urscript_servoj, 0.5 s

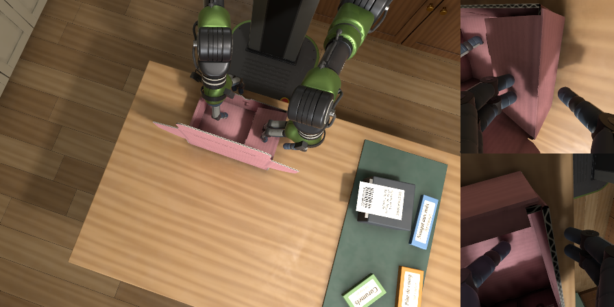R joints -20 -3 105 -5 -70 -144, 456 -45 27, -13 27 -95, -97 15 17, 65, tips 0 -41 145, 12 40 147, -12 41 147. L joints -10 10 98 -17 -105 -85, 536 113 74, 9 -41 -91, 6 91 -41, 51, tips 0 34 146, 12 -36 147, -12 -32 147. Torso joints 731. Base. Camera 767 58 933, -18 -6 -98, -31 95 0
servoj([-0.3577, -0.0534, 1.8364, -0.0832, -1.2212, -2.5180]) # right
rq_move(124) # right
set_thumb([0.000, -0.041, 0.145]) # right
set_index([0.012, 0.040, 0.147]) # right
set_middle([-0.012, 0.041, 0.147]) # right
servoj([-0.1831, 0.1811, 1.7140, -0.2975, -1.8279, -1.4815]) # left
rq_move(152) # left
set_thumb([0.000, 0.034, 0.146]) # left
set_index([0.012, -0.036, 0.147]) # left
set_middle([-0.012, -0.032, 0.147]) # left
set_torso([0.731])
set_base([0.000, 0.000, 0.0000])

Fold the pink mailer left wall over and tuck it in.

servoj([-0.3476, -0.0380, 1.7964, -0.0623, -1.2256, -2.5301]) # right
rq_move(85) # right
set_thumb([0.000, -0.060, 0.145]) # right
set_index([0.012, 0.041, 0.147]) # right
servoj([-0.2826, 0.2001, 1.6597, -0.4598, -1.8500, -1.4111]) # left
rq_move(176) # left
set_thumb([0.000, 0.028, 0.145]) # left
set_index([0.012, -0.031, 0.146]) # left
set_middle([-0.012, -0.027, 0.146]) # left
set_torso([0.730])
set_base([0.000, 0.000, 0.0003])
